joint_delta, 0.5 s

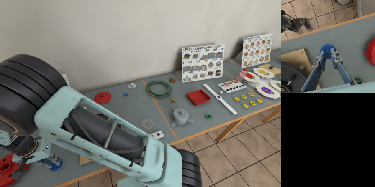R joints -60 44 0 96 -1 40 59, 294 456 77, 0 0 -100, -2 100 0, 19. Torso joints 439. Base. Camera -3 110 728, 67 -22 -71, -31 -95 0

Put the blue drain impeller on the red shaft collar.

R593377499595501532406481 B500500500
